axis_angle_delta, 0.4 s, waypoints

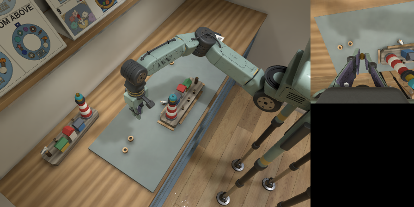R 663 342 177, 1 1 -100, -14 -99 -1, 13. Base. Camera 320 730 977, 32 -48 -82, -84 -54 -1

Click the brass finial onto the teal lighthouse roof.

position: -5.7 -9.1 5.4; rotation: -0.07 0.09 0.99 5.3; gripper: 0.0
base: 0.0 0.0 0.0
